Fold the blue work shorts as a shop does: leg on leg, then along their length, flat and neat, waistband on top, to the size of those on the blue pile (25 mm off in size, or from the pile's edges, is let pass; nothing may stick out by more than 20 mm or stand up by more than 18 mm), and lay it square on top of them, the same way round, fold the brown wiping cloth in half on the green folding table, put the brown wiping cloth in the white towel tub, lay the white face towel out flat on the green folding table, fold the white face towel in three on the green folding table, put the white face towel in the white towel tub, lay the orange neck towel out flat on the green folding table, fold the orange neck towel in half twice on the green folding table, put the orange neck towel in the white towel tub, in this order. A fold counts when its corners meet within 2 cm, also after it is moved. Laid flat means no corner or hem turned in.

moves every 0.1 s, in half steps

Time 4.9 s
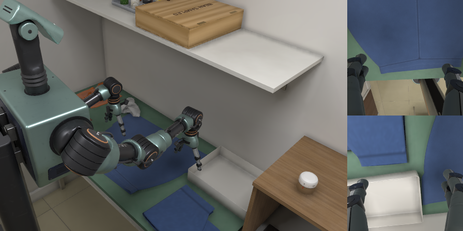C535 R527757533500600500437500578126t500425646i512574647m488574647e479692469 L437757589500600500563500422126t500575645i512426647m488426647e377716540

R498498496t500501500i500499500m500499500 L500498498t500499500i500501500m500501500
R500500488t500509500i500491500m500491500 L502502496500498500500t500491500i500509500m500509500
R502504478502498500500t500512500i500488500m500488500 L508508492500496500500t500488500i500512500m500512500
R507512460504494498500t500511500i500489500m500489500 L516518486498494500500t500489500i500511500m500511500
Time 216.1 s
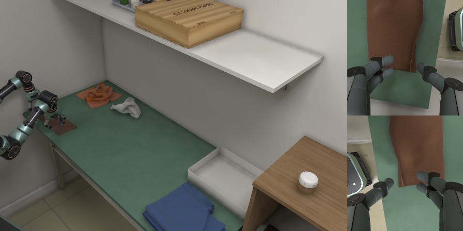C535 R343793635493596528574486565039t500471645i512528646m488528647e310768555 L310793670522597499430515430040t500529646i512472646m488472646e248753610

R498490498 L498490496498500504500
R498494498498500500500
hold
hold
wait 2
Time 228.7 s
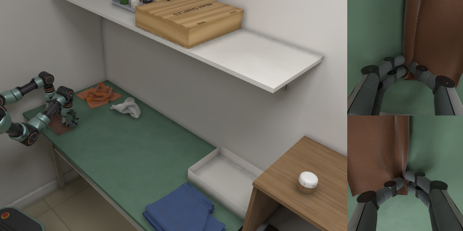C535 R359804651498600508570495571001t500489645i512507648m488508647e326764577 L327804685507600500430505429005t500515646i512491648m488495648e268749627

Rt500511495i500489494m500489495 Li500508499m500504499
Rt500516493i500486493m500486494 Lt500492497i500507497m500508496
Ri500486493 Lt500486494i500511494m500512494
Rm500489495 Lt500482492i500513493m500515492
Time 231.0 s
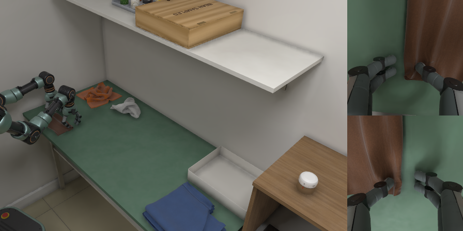C535 R361804653498600508570496571034t500472646i512524647m488523647e328763578 L327804686507600499430504429033t500527646i512477647m488477646e269748627

R500502500t500502500
Rt500502500 Lt500501501
Rt500503500
R500498500500500500500 L500500498t500501500
R500494500t500503500 L500496498498500500500
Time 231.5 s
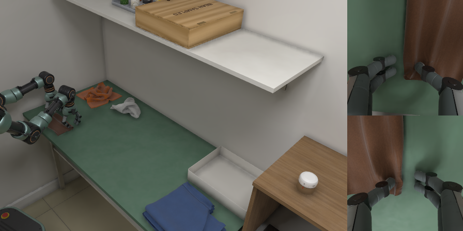C535 R361804653498600507570496571032t500475646i512524647m488523647e328763578 L327804685507600499430504429032t500526646i512477647m488477646e269748627

R500488500500500502500t500503500 L500490500t500501500
R500482500t500501499 L498484500498500500500t500499500
R500478498500500502500 L498478498496502500500
R498478498498500504500 L498476498t500498499
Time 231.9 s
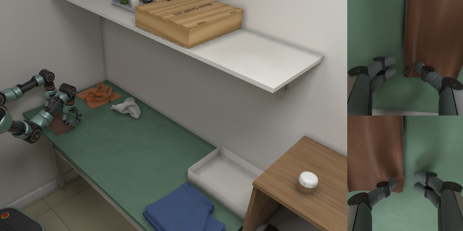C535 R361801653496600507570498571030t500476645i512524647m488523647e329762579 L327800686506600496429502429032t500526646i512477647m488477646e269747629

R500478500 L500478498496500500500
R500482500500500502500 L500480498
R500486498500500502500 L498486500498500500500
R498490498 L498490498498500500500
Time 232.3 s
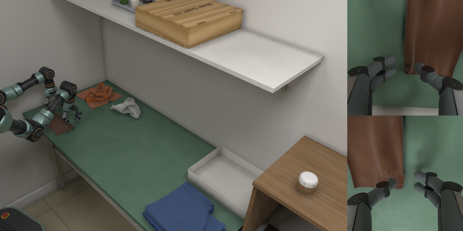C535 R361797653494600506570500571030t500476645i512524647m488523647e331761580 L327797686506600494429500429031t500524645i512477647m488477646e269745630

hold
R498496500
hold
hold
R498498496502502500500t500495500i500504500m500504500 Lt500505500i500495500m500495500
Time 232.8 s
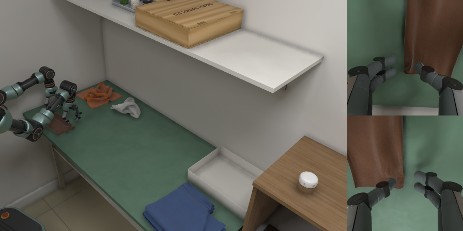C535 R361797653494600506570500571030t500476645i512524647m488523647e331760581 L327797686506600494429500429031t500525645i512476647m488477646e269745630

R496498496504502500500t500491500i500508500m500509500 L498498498500500498500t500508500i500492500m500491500
R494498494506502502500m500508500 L496498496500500496500
R492498494508504502500 L496498492502500494500
R494500492508506500500 L496498492502500494500t500502500i500498500
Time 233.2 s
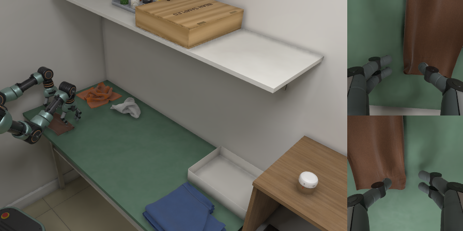C535 R360797652493599512572497569047t500467645i512531647m488531647e330763578 L327797685510599495430503429046t500532645i512469647m488468646e268747629

R494498492508504500500 L498498492500500494500
R494498494506502500500 L498498494500500494500
R496498498504502500500
R496500498
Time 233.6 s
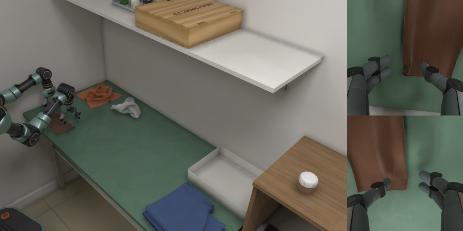C535 R359797652494599516574494567047t500467645i512531647m488532647e328765576 L327797684513599495430505429047t500533645i512469647m488468646e267750627

hold
R498498498502500500500
hold
hold
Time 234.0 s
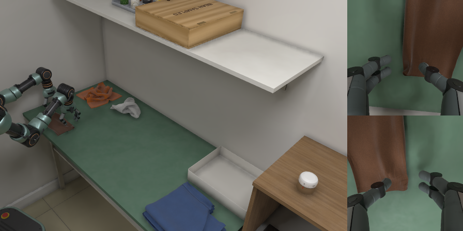C535 R359797652493598516574494567047t500467645i512531647m488532647e328765575 L327797684513599495430505429047t500533645i512469647m488468646e267749628

B499500500
B491503500
B477507501
B463511502
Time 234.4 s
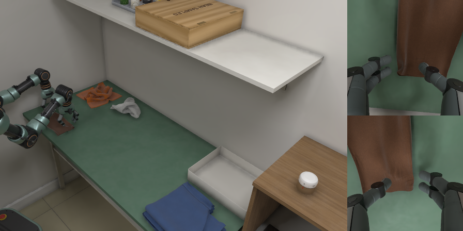C535 R355798648493598516574494567047t500467645i512531647m488532647e324765572 L323798681512599494430504429047t500533645i512469647m488468646e264750624

R490490492 B457513503
B463512502
B476508501
hold
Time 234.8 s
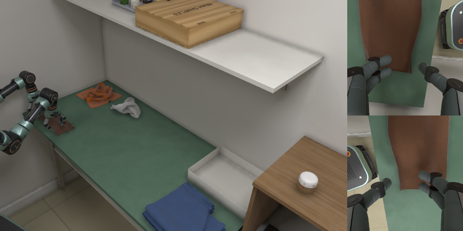C535 R341796637494598517573493568047t500467645i512531647m488532647e312765562 L309796669513599495430506429047t500533645i512469647m488468646e252749613

R512508510498500502500
R508504504
hold
hold
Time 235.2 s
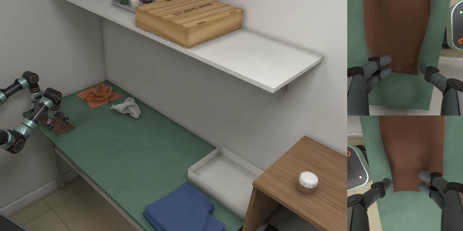C535 R344797639493598516573494568047t500467645i512531647m488532647e313765562 L311797671512599494430505429047t500533645i512469647m488468646e252749614

hold
hold
hold
hold
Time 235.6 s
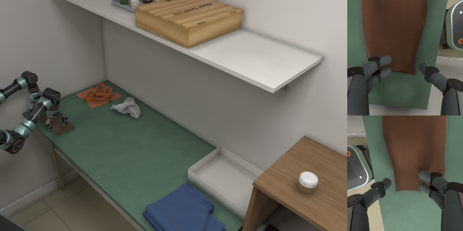C535 R344797639493598516573494568047t500467645i512531647m488532647e313765562 L311797671513599495430505429047t500533645i512469647m488468646e252749614

hold
R498500496 L498500496
R498504496 L498504496
R498510498 L498510498
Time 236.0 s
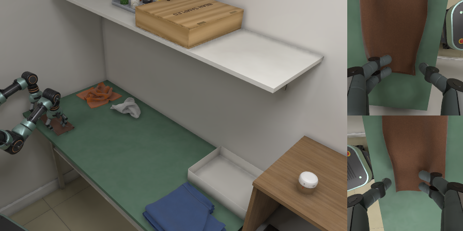C535 R343798638493598516573494568047t500467645i512531647m488532647e312765562 L311798671513599495430505429047t500533645i512469647m488468646e252750614

R498514498 L496514498
R498516496 L496516498
R498518494 L496516498
R496518494 L498516498
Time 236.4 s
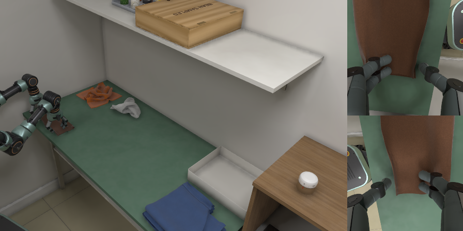C535 R343802638493598516573494568047t500467645i512531647m488532647e312766561 L310802671513599495430505429047t500533645i512469647m488468646e251751613

R498516496 L498514498
R498510498 L498510498
R498506498 L498506498
hold
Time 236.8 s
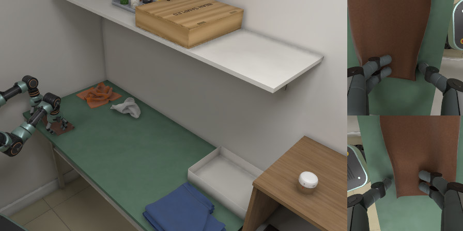C535 R343804638493598516573494568047t500467645i512531647m488532647e312767560 L310804671513599495430505429047t500532645i512469647m488468646e251751613

hold
hold
R502500500t500504501i500495500m500495500 L500502500t500496500i500505500m500505500
R504500502 L502502502
R504502504i500495500m500495500 L504500502i500505500
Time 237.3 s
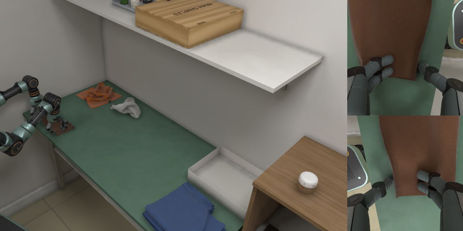C535 R343804638493598516573494568043t500468646i512528647m488529647e312767560 L311804671512599494430505429042t500531645i512472647m488471646e251750614

R506502504t500506500i500495500m500495500 L506500504t500495500i500505500m500505500
R506502506i500495500m500495500 L506502504t500495500i500505500
R506502506t500506499i500495500m500495500 L504500504i500505500m500504500
R506502504t500507499i500495500m500495500 L504502504i500505500m500504500
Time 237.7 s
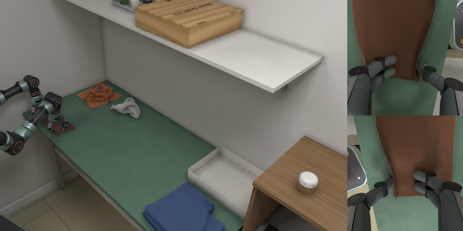C535 R344804639493598516573494568034t500472646i512522647m488523647e313766561 L312804672512599494430505429034t500528646i512478647m488476646e251748615

R506502504i500495500m500495500 L504502504t500495500i500505500m500504500
R504500504t500505500i500495500m500495500 L504500504i500505500m500504500
R504500502t500505500i500495500m500496500 L504502504t500495500i500505500m500504501
R504500502t500505500i500495500m500496500 L504502504t500494500i500505500m500504501
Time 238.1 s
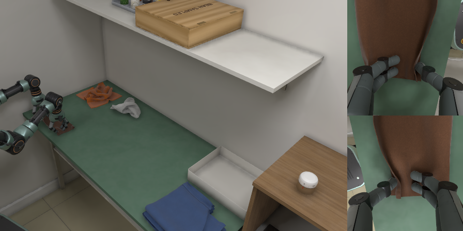C535 R345804640493598516573494568022t500478646i512517647m488518646e314765561 L312804673512599494430504429027t500526646i512484647m488481647e252747617

R504500504t500505500i500495500m500496500 L506502504i500505500m500504501
R506500504t500505500i500495500m500496500 L504502504t500494500i500505500m500505500
R504500504t500505500i500495500m500496501 L504502504t500494500i500505500m500505500
R504500504t500506500i500495500m500496501 L504502504t500493499i500505500m500505500
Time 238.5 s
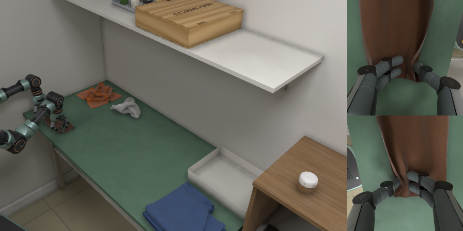C535 R346804641493598516573494568013t500482646i512512647m488514646e315765562 L313804674512599494430505429018t500523646i512488647m488486647e252745618

R504500504t500506500i500495500m500496501 L504502504t500493499i500506500m500505500
Rt500506500i500494500m500495500 Lt500493499i500506500m500505500
Rt500506499i500494499m500495500 Lt500498499i500506500m500505500
Rt500507499i500494500m500495500 Li500506500m500506500
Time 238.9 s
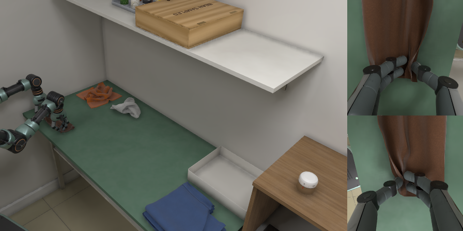C535 R347804641493598516573494568002t500488646i512505647m488508647e316764563 L314804674513599495430505429010t500519646i512496647m488491647e253744619

Rt500507499i500494500m500495500 Li500505499m500506499
Rt500502499m500494500 Lm500507499
Rt500506498i500496498m500496499 Lt500499500i500502500m500506500
Rt500513494i500491495m500491496 Lm500505500
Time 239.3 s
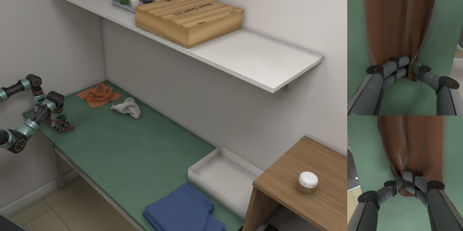C535 R347804641493598516573494568000t500488647i512503648m488506648e316764563 L314803674513599495430505429005t500519646i512499647m488496647e253744619

Rt500519491i500487493m500488494 Lt500494498i500504498m500504498
Rt500520490i500486492m500486493 Lt500486495i500509495m500509495
Ri500486493m500487494 Lt500482493i500512494m500512494
hold
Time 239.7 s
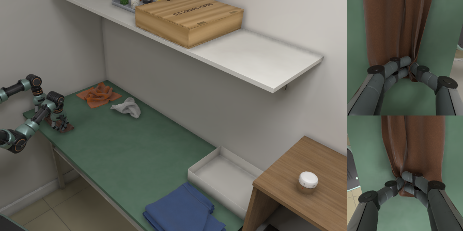C535 R347804641493598516573494568000t500490646i512503647m488505646e316764563 L314804674513599495430505429000t500515644i512502646m488499646e253744619

Lm500510495
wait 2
R502500498 L498500500
R502496500 L498496500502500498500
R502490500502500498500 L498490502
R502484500 L500486502502500498500
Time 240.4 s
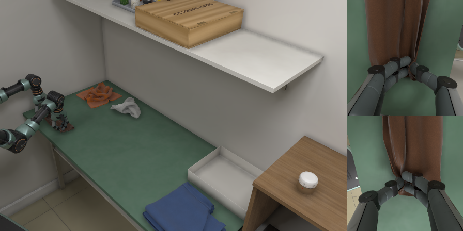C535 R347803642494598517573493568000t500490646i512503647m488504646e316764563 L315803675514599495430506429000t500515644i512501646m488499646e253745618

R502480502502500498500 L502480502502500496500i500511494
R504476502504500496500 L502478500502500496500
R504476502 L502474502504500496500
R502478502502500498500 L502476502
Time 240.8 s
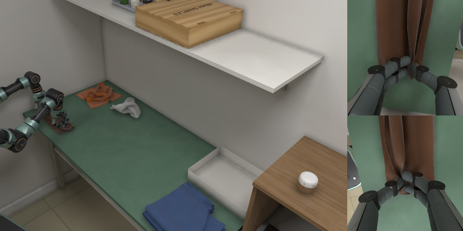C535 R348798643495598519573490568000t500490646i512503647m488504646e316764563 L316798676517599498431510429000t500515644i512501646m488499646e253745617

R502478502502500498500 L502478502502500498500
R502480502504500498500 L502480502502500498500
R502484502 L500482502502500498500
R502488500502500498500 L500486500502500498500
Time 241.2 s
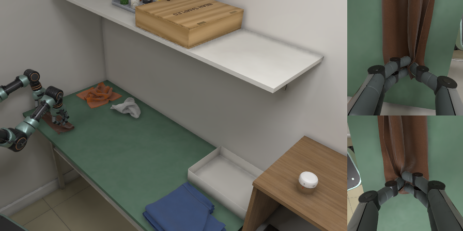C535 R349795643497598521573488567000t500490646i512503647m488504646e316763564 L316795677518598499431512429000t500515644i512501646m488499646e253745617

hold
R498496498
hold
hold
R498502498 L498502498
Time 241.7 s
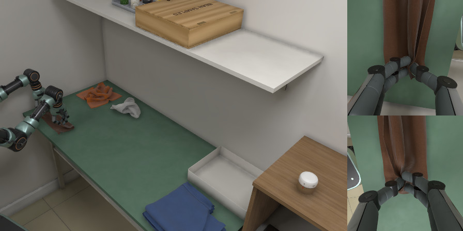C535 R349794643497598521573488567000t500490646i512503647m488504646e316763564 L316794676518598499431512429000t500515644i512501646m488499646e253745617

R498508496498500500500 L496506496
R496512494498500502500 L494512494498500502500
R494516494498500502500 L492516494496500504500
R494520494496500502500 L492520494
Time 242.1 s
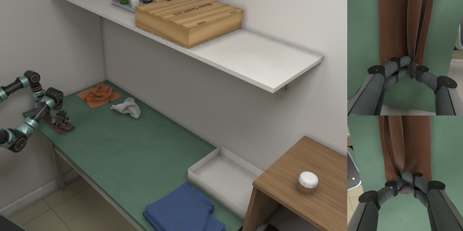C535 R348798643496598519573490567000t500490646i512503647m488504646e316764563 L315798676516599497431509429000t500515644i512501646m488499646e253745618

R492522494496500504500 L492522494498500504500
R494522492496500504500 L492522492498500504500
R494520492 L494520494498500504500
R496512494 L494514494
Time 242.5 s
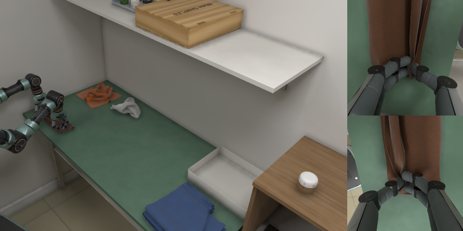C535 R347802642494598517573493568000t500490646i512503647m488504646e316764563 L314802675514599496430507429000t500515644i512501646m488499646e253745618

R496508496498500502500 L496508496498500502500
hold
R500500498500500500500
hold
hold
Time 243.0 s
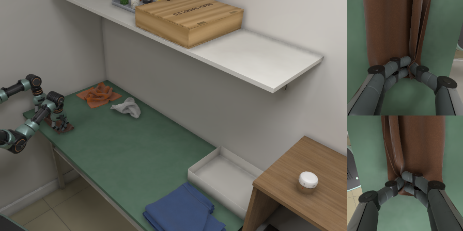C535 R347804641493598516573494568000t500490646i512503647m488504646e316765562 L314803674513599495430505428000t500515644i512502646m488499646e253744618

R496498498t500518491m500489494 L494500496i500510494
R494498496t500509495i500496497m500497498 L494500494t500493497i500500498m500500498
R494498494t500492499i500514500m500514500 L494500494t500507500i500482501m500483501
R494498494t500480500i500525500m500524501 L494500494t500516501i500472501m500478501
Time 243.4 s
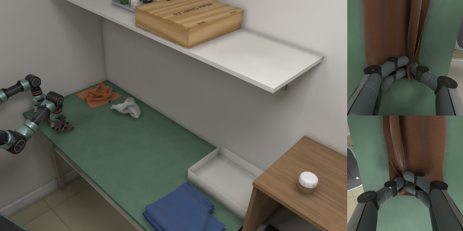C535 R346804640493598516573494568004t500488645i512508646m488510646e315765562 L313804674513599495430505428006t500516644i512494646m488492646e252746617

R494498494t500477500i500525500m500526501 L494498494t500519502m500475501
R494498496t500484500i500518500m500517500 L494498494t500512501i500481500m500477500
R496498496t500494500m500507500 L494498492t500506501i500490500m500482500
R496498494 Lm500491500
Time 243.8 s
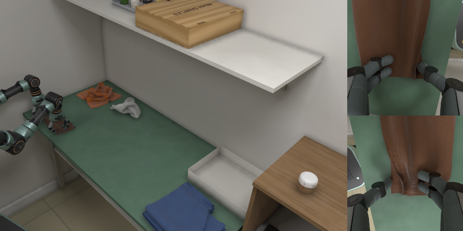C535 R345804640493598516573494568045t500468645i512530647m488530647e314766561 L312804673513599495430505428045t500530645i512471646m488467646e252748616

R494498494 L496498494t500503500m500500501
R494498494 L494498492t500503500m500504500
R494500494 L494500492
L494498494
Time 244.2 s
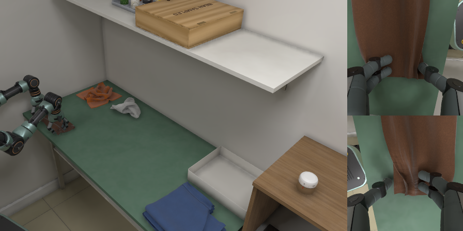C535 R344804639493598516573494568045t500469646i512531647m488531647e313766560 L312804672513599495430505428046t500532645i512470647m488469646e251749615

R496498496 L494498494m500501500
R494498494 L494500494
R494498494 L494500494
R496498494 L494500494
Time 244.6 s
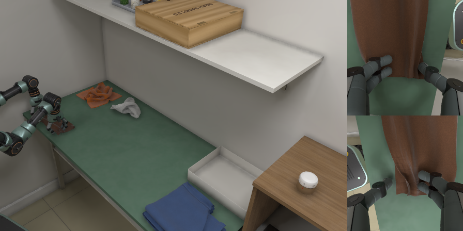C535 R343804638493598516573494568045t500469646i512531647m488531647e312767560 L311804671513599495430505428046t500532645i512470647m488469646e251750614

R496498496 Lt500501501
hold
hold
hold
R500494500 L498496498
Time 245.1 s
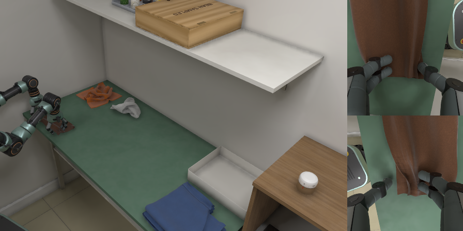C535 R343804638493598516573494568045t500469646i512531647m488531647e312767560 L311804671513599495430505428045t500531646i512470647m488469646e251751613

R500490500 L500490498
R502482500 L500482500
R502478500 L502476502t500500499
R502476500 L502474502
